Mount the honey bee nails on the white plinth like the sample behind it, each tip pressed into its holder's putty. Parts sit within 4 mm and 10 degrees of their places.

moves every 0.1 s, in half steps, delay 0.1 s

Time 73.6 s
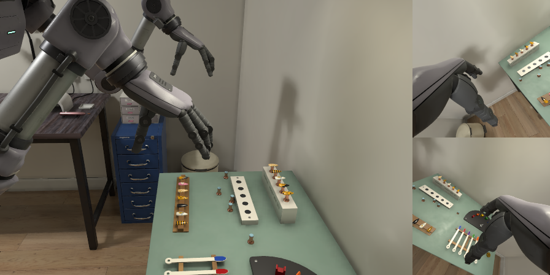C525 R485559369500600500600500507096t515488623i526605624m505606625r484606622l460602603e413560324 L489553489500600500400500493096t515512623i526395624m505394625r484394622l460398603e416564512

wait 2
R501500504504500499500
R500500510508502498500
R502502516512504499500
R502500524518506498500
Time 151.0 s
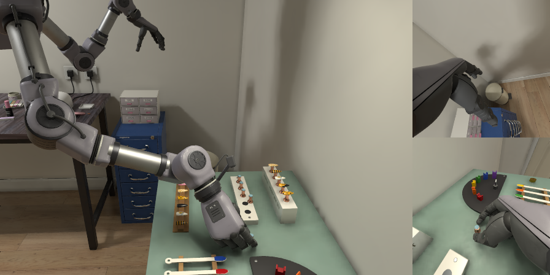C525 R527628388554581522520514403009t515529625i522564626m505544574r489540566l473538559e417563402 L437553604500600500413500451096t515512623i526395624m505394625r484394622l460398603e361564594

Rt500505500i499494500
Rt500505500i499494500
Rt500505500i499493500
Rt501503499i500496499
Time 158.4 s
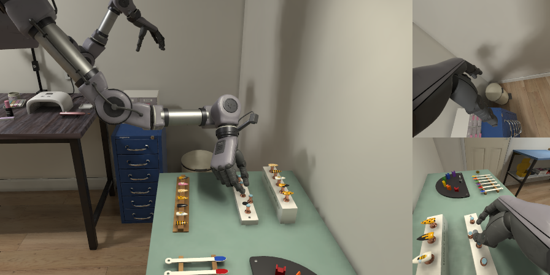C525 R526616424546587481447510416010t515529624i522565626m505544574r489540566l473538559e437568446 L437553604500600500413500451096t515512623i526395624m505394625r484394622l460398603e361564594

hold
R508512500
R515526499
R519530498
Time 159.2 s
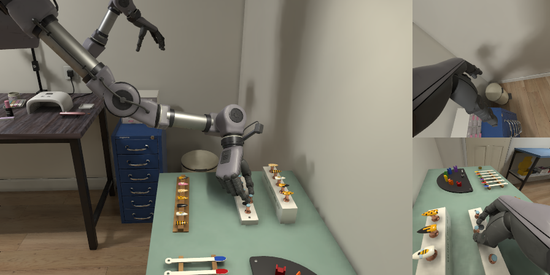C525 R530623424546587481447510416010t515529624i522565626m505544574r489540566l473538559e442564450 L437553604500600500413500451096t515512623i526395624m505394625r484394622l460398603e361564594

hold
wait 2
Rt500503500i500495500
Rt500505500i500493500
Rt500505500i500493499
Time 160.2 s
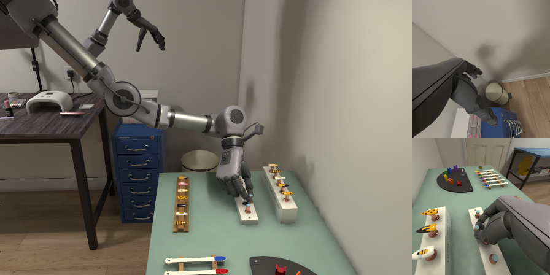C525 R531623423546587481447510416000t515535625i521556626m505544574r489540566l473538559e443564450 L437553604500600500413500451096t515512623i526395624m505394625r484394622l460398603e361564594

Rt500505498i499493497m500500499r500500499l500500499
R500494500m500500497r500500497l500500497
R500484500t501506498i499493498
R498474500500502500500m500500497r500500497l500500498
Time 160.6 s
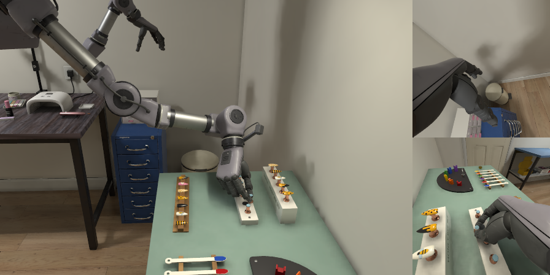C525 R531623424546587481447510416000t514536624i521555625m505544573r489540564l473538558e443564450 L437553604500600500413500451096t515512623i526395624m505394625r484394622l460398603e361564594

R494468501500506500500m500500497r500500497l500500498
R484472499500510500500m500500497
R472484498500512500500m500500497r500501498l500501498
R470496498500510500500
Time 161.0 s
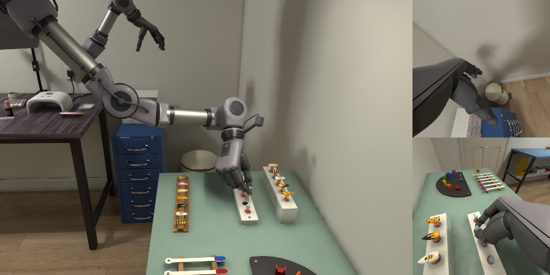C525 R529617423546586479444510418000t514536624i521554626m505544568r489540561l473538555e441565448 L437553604500600500413500451096t515512623i526395624m505394625r484394622l460398603e361564594

R476506499500508500500
R484508499
R492508498
R496504499
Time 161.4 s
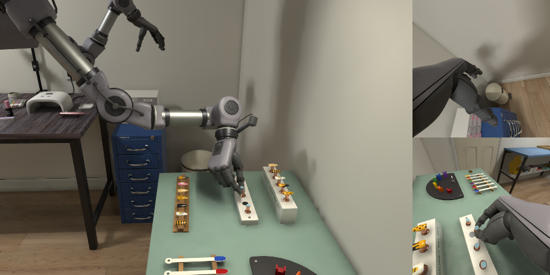C525 R524617423545586477439510421000t514536624i521554626m505544567r488541560l473539554e438568446 L437553604500600500413500451096t515512623i526395624m505394625r484394622l460398603e361564594

hold
hold
hold
R509506498
R515512495
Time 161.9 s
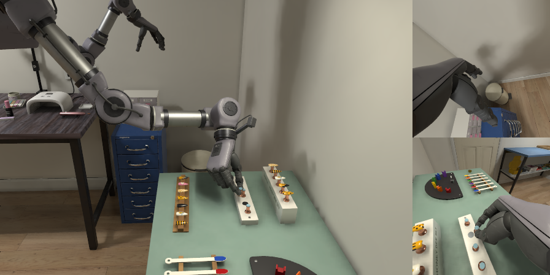C525 R523617423545586477439510421000t514536624i521554626m505544567r488541560l473539554e437568446 L437553604500600500413500451096t515512623i526395624m505394625r484394622l460398603e361564594

R515514495
R511516494
R509518498t503506499r500501499
R504518499
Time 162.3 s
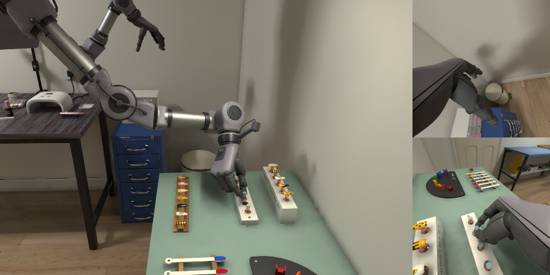C525 R526621422545586477439510422000t514536624i521554626m505544567r488541560l473539554e441566448 L437553604500600500413500451096t515512623i526395624m505394625r484394622l460398603e361564594

R502514500
R500508500t502505498
Rt501504498i499495498r500499501
Rm500500501
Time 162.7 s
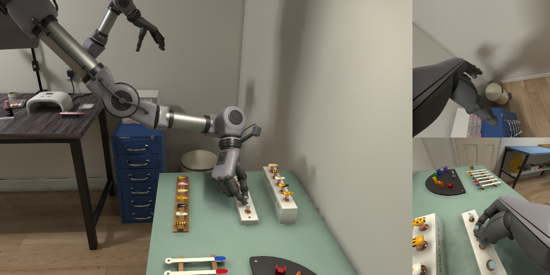C525 R527624422545586477439510421000t516536624i521555626m505544567r488542559l473539554e442565449 L437553604500600500413500451096t515512623i526395624m505394625r484394622l460398603e361564594

Rt501505499l500500501
Ri500496499r500500501
Rt501504499i500497499
Rt500501500i500499500l500500499
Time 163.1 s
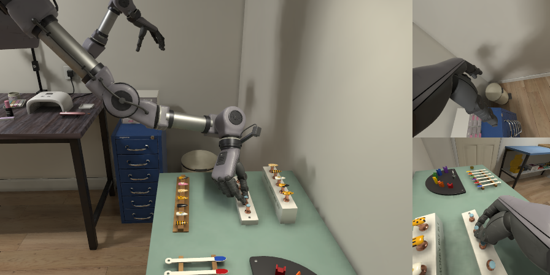C525 R527624422545586477439510421000t515535624i521554625m505544567r488541560l473539554e442565449 L437553604500600500413500451096t515512623i526395624m505394625r484394622l460398603e361564594

Rt500499500i500500499r500500499l500500499
hold
Rt500499500i500501500
Rt500499499
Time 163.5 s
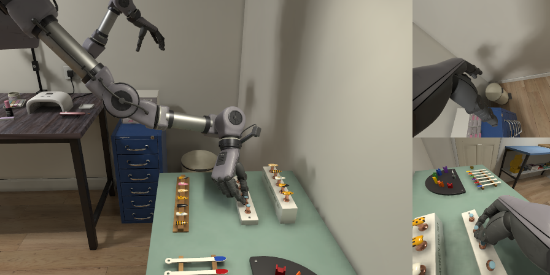C525 R527624422545586477439510421000t515534625i521555625m505544568r488541559l473539554e442565449 L437553604500600500413500451096t515512623i526395624m505394625r484394622l460398603e361564594

Rt500497499i500503500
Rt500493500i501508500m500500502r500499502l500500502
Ri501508500m500500504r500499504l500499504
Rt500497500m500500505r500499505l500499504
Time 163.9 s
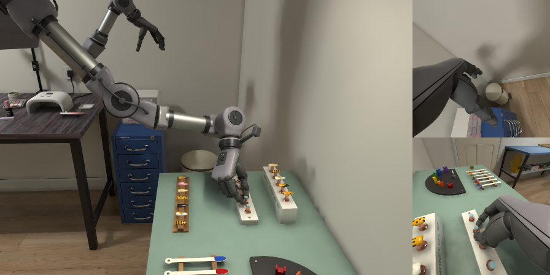C525 R527624422545586477439510421008t515530624i522561625m505544569r489541561l473538555e442565449 L437553604500600500413500451096t515512623i526395624m505394625r484394622l460398603e361564594

R500498500m500500504r500500504l500499503
R496490501
R489478502l500500501
R480466500t500500501m500500501r500500501
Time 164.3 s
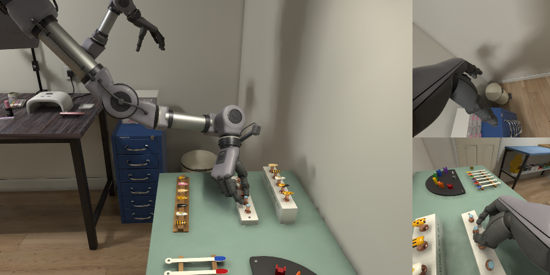C525 R526622422545586477439510421011t515528624i522564626m505543573r489540565l473537559e441565449 L437553604500600500413500451096t515512623i526395624m505394625r484394622l460398603e361564594

R471458500
R466464497
R468476496
R476486495
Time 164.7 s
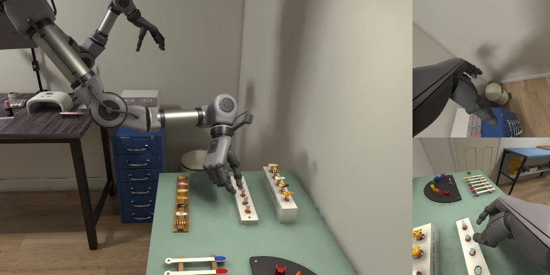C525 R520614422545586477439510421011t515528625i522564626m505543574r489540566l473538559e435570443 L437553604500600500413500451096t515512623i526395624m505394625r484394622l460398603e361564594

R485492495
hold
hold
hold
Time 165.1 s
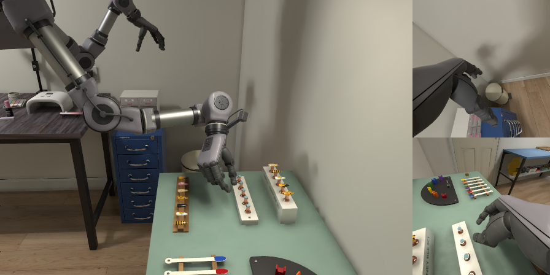C525 R517613421545586477439510421011t515528625i522564626m505543574r489540566l473538559e431571439 L437553604500600500413500451096t515512623i526395624m505394625r484394622l460398603e361564594

hold
Rt500496501i501506502
Rt500484502i502519503
Rt500470501i503531501
Rt500467497i503531497
Rt500476496i502520496
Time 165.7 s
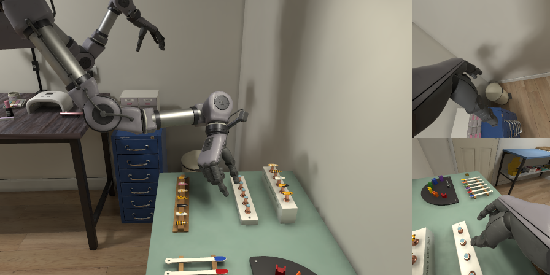C525 R517613421545586477439510421038t515512627i524585629m505543574r489540566l473538559e431571440 L437553604500600500413500451096t515512623i526395624m505394625r484394622l460398603e361564594

hold
hold
hold
R489498504501494504500t500502501i500498501
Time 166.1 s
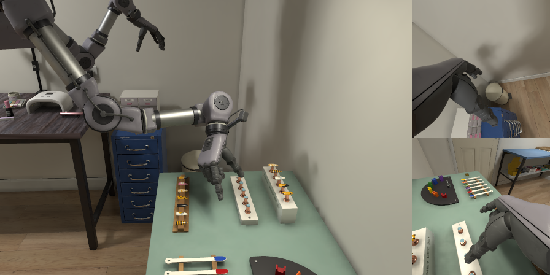C525 R517613421545586477439510421070t515488623i526604625m505543574r489540566l473538559e431571440 L437553604500600500413500451096t515512623i526395624m505394625r484394622l460398603e361564594

R478496508500488508500t500506502i499494501
R472496509500484510500t500509501i499491500
R471496510500480510500t500511501i499491500
R473496511500480510500t500510499i499491498
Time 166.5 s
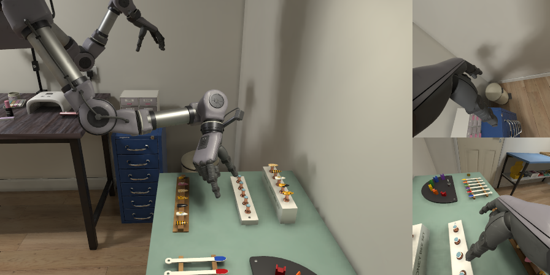C525 R514612422542588479443508418064t515492624i525599626m505543574r489540566l473538559e428573438 L437553604500600500413500451096t515512623i526395624m505394625r484394622l460398603e361564594

R474498509500480512500t500510494i499491493
R474498509500478512500t500510490i499490489
R476500509500480512500t500510486i499491486
R473500511500480512500t500509489i499491491
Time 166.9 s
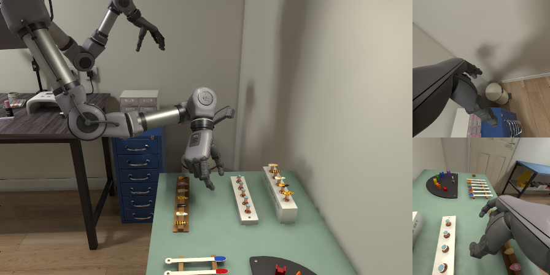C525 R507611425537592486459503409039t515509619i524583619m505543574r489540566l473538559e421576435 L437553604500600500413500451096t515512623i526395624m505394625r484394622l460398603e361564594

R475502511500480512500t500509494i499491496
R474504509500480512500t500510498i499490499
R474502509500480512500t500510500i499490500
R473502511500480512500t500510500i499495500
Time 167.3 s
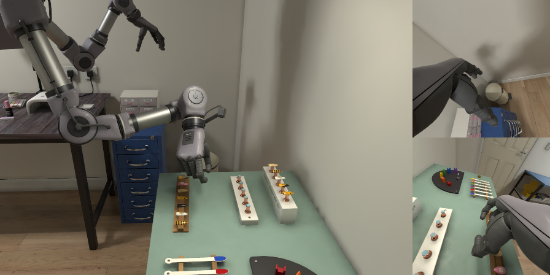C525 R501612427531595491471500404024t515519609i523572610m505543574r489540566l473538559e416578433 L437553604500600500413500451096t515512623i526395624m505394625r484394622l460398603e361564594

R475504511500480512500i499495500
R475506511500480512500t500496499i500498499m500500499r500500499
R476506509500480512500i500499500m500501500r500499500
R476508509500480512500t500497500i500499500m500500501r500500501
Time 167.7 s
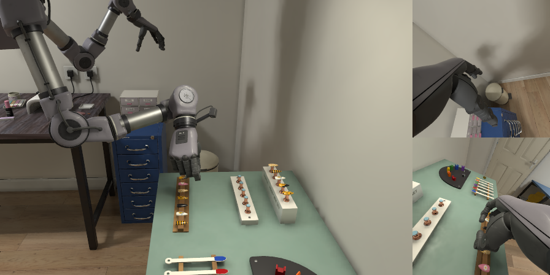C525 R495613430522597495489497401009t515529609i522563609m505543574r489540566l473538559e410579432 L437553604500600500413500451096t515512623i526395624m505394625r484394622l460398603e361564594

R476510509500478512500t500503500m500500501r500500501
R475510511500478512500t500504500
R475512511500480510500t500501500
R478514510500480510500t501502499i500497499m500500498r500500498l500500499
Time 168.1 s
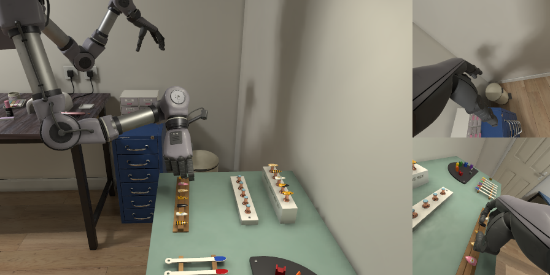C525 R489614432514599497503496400011t515527608i522562609m505544575r489540566l473538559e405581431 L437553604500600500413500451096t515512623i526395624m505394625r484394622l460398603e361564594

R478514508500480512500t500501500i500500501m500500499r500500499l500500501
R480516508500480512500i500500501l500500501
R482520509500480512500t500502500i500501500m500500501r500500501
R484520507500484508500t500502500
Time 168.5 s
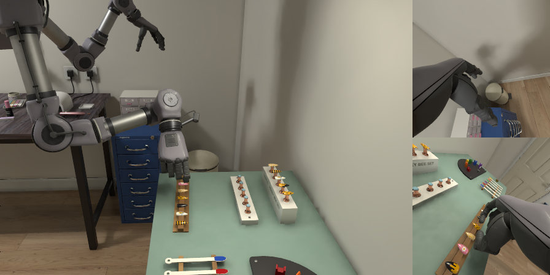C525 R484617434506600498519497402009t516529608i522561610m505544573r489540565l473537559e400582431 L437553604500600500413500451096t515512623i526395624m505394625r484394622l460398603e361564594

R489516506499490506500
R493510503
R496508501
R498504500
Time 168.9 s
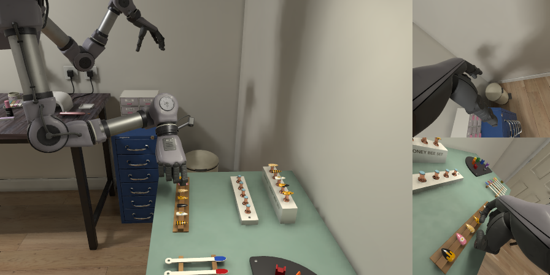C525 R481621435500600498529498404007t516531608i522562609m505544574r489540566l473538560e397582431 L437553604500600500413500451096t515512623i526395624m505394625r484394622l460398603e361564594

hold
hold
R508514500
R515526499
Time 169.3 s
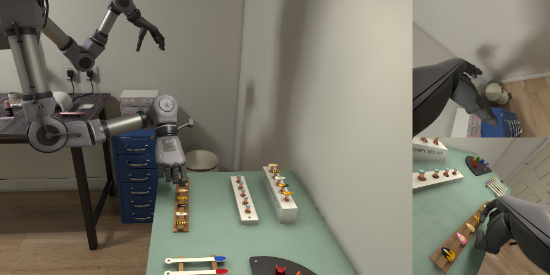C525 R481622435500600498529498404007t516531608i522562609m505544574r489540566l473538560e397582432 L437553604500600500413500451096t515512623i526395624m505394625r484394622l460398603e361564594

R513530498
R506526499
R500518500
R500510500
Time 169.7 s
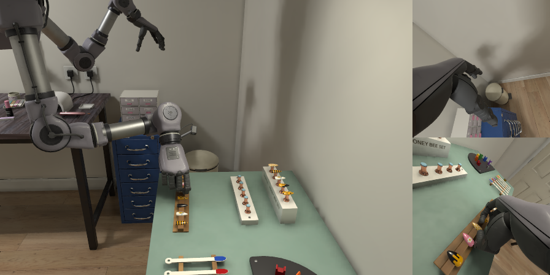C525 R483628435500600498529498404007t516531608i522562609m505544574r489540566l473538560e398582433 L437553604500600500413500451096t515512623i526395624m505394625r484394622l460398603e361564594

hold
R500502500
hold
R500500500502498500500
hold
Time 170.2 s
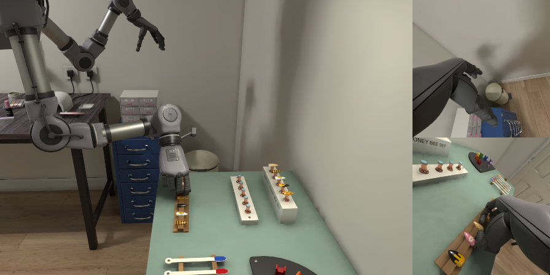C525 R483629435500600498529498404007t516531608i522562609m505544574r489540566l473538560e398582433 L437553604500600500413500451096t515512623i526395624m505394625r484394622l460398603e361564594

R500500500500500500500
hold
R500502500
hold
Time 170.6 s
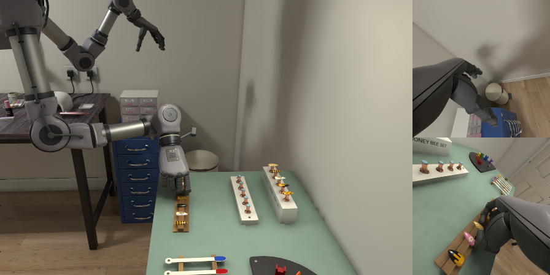C525 R483629435500600498530499404007t516531608i522562609m505544574r489540566l473538560e398582433 L437553604500600500413500451096t515512623i526395624m505394625r484394622l460398603e361564594

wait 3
Rt500502500i500497500
Rt500504500i500495500
hold
R500502500t500503500i500495500
Rt500502500i500496500
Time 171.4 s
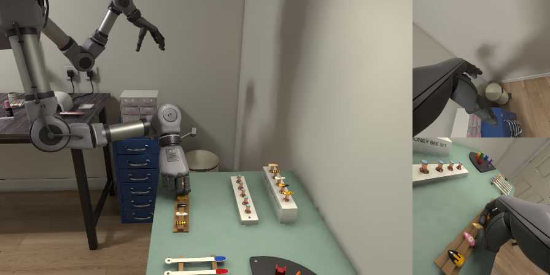C525 R483629435500600498530499404002t516534608i522557609m505544574r489540566l473538560e398582433 L437553604500600500413500451096t515512623i526395624m505394625r484394622l460398603e361564594

Rt500500499i500499499m500500499r500500499l500500499
R500498500t500500499m500500497r500500498l500500498
R500492502t500502500i500498499r500500497l500500497
R507478504500502500500t500502500m500500497
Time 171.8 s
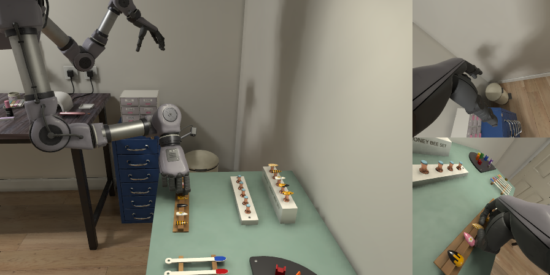C525 R483629435500600499530499404002t515533608i522557609m505544572r489540565l473538558e398582433 L437553604500600500413500451096t515512623i526395624m505394625r484394622l460398603e361564594

R517464506500508500500r500501498l500501498
R537456510500514500500t501503499m500500498
R560460516500516500500
R575466523500518500500i500497499r500500499
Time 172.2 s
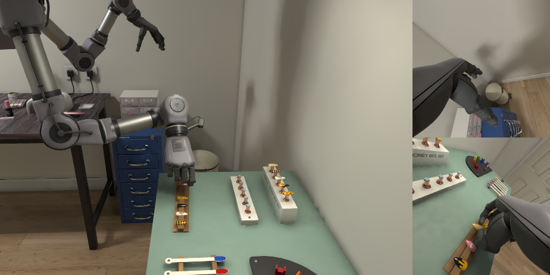C525 R489621437500600499523499403002t516534608i522557610m505544570r489541562l473538556e404582434 L437553604500600500413500451096t515512623i526395624m505394625r484394622l460398603e361564594

R580476527502518500500
R583486525502518500500
R585494525500518500500
R576498526500518498500
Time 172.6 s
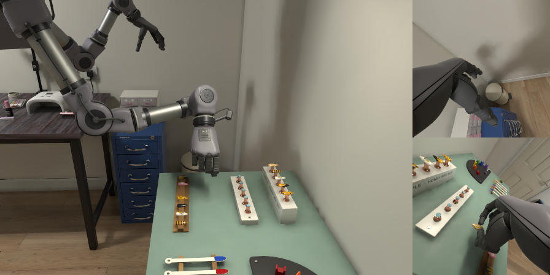C525 R507617442499600500509500400001t516534608i522556610m505544569r489541561l473539556e423576446 L437553604500600500413500451096t515512623i526395624m505394625r484394622l460398603e361564594

R567502522500518498500
R550504514500516498500
R531504508500512500500
R517504506500506500500
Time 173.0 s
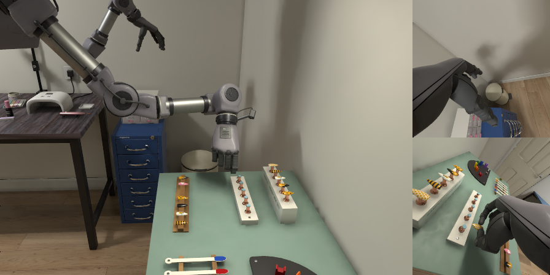C525 R519617446500600500497500400001t516534608i522556610m505544569r489541561l473539556e439566457 L437553604500600500413500451096t515512623i526395624m505394625r484394622l460398603e361564594

R510502502
R506500501
hold
hold
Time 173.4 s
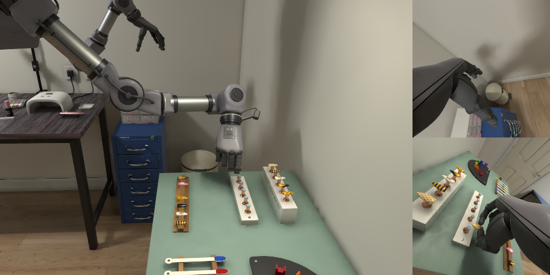C525 R522618447500600500494500400001t516534608i522556610m505544569r489541561l473539556e443563459 L437553604500600500413500451096t515512623i526395624m505394625r484394622l460398603e361564594

hold
R508504502500504500500
R516508501500506500500
R518510502500506500500
R510514500500506500500
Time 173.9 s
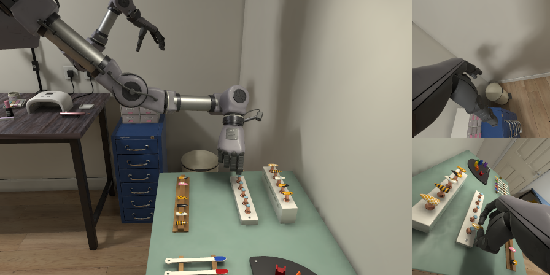C525 R524619447500600500491500400001t516534608i522556610m505544569r489541561l473539556e445560461 L437553604500600500413500451096t515512623i526395624m505394625r484394622l460398603e361564594

R506518501500504500500
R502516500500504500500
R502510500
R500508500
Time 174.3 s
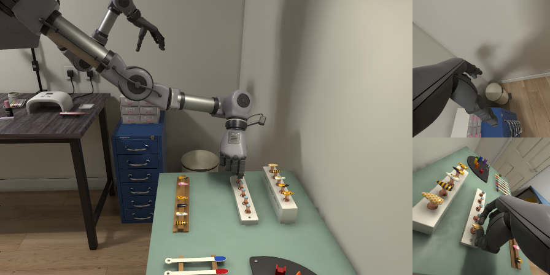C525 R526622447500600500488500401001t516534608i522556610m505544569r489541561l473539556e449556463 L437553604500600500413500451096t515512623i526395624m505394625r484394622l460398603e361564594

hold
hold
hold
Rt500501499i500499499
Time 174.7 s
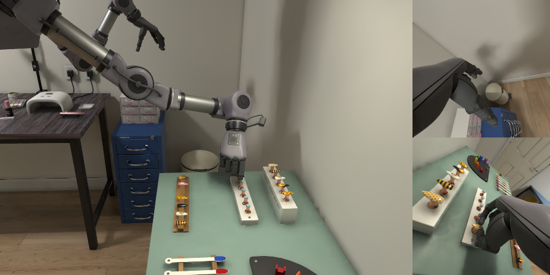C525 R525623447500600500488500401002t516533608i522557610m505544569r489541561l473539556e449556464 L437553604500600500413500451096t515512623i526395624m505394625r484394622l460398603e361564594

Rt500500499i500499500
Rt500499500i500501500
hold
Rt500498501i500502500
Rt500496500i501505500m500500502r500500502l500499502
Rt500498500m500500504r500499503l500499503
Rr500499503
Rm500500503r500500502
Rr500500502l500500501
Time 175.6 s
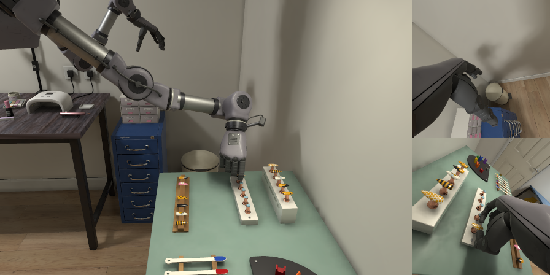C525 R525623447500600500488500401007t516530608i522562610m505544572r489540564l473538558e449556464 L437553604500600500413500451096t515512623i526395624m505394625r484394622l460398603e361564594

R500496500
R500490500
R501486504508498500500
R502486513524494501500
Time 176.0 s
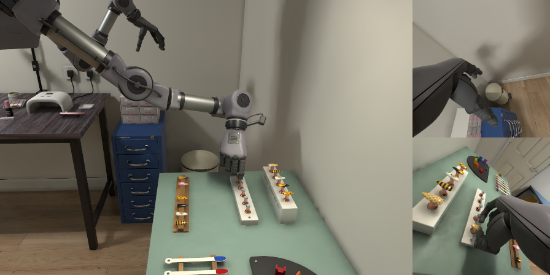C525 R525622447500600500488500401007t516530609i522562610m505544574r489540566l473538559e449556463 L437553604500600500413500451096t515512623i526395624m505394625r484394622l460398603e361564594

R500488518535492501500
R501494523538490502500
R500500520530492502500
R500504510514496501500
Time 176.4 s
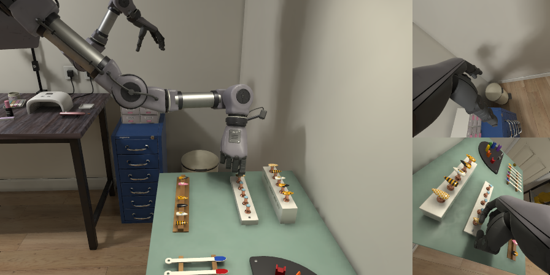C525 R526620452499597523493522403007t516530609i522562610m505544574r489540566l473538559e446560457 L437553604500600500413500451096t515512623i526395624m505394625r484394622l460398603e361564594

R500508502
R500506500
R502504500
R500504500
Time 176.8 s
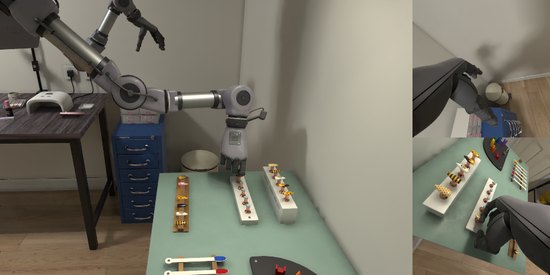C525 R526620454498596529495528404007t516530609i522562610m505544574r489540566l473538559e446561455 L437553604500600500413500451096t515512623i526395624m505394625r484394622l460398603e361564594

hold
R498500500i500501500
R498496500
R500492500
R502484500
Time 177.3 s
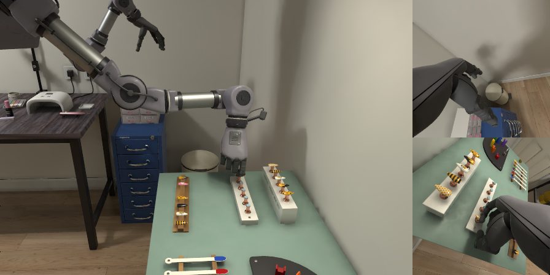C525 R525620454498596528495528404007t516530609i522562610m505544574r489540566l473538559e446561455 L437553604500600500413500451096t515512623i526395624m505394625r484394622l460398603e361564594

R502478500
R500480500
hold
hold
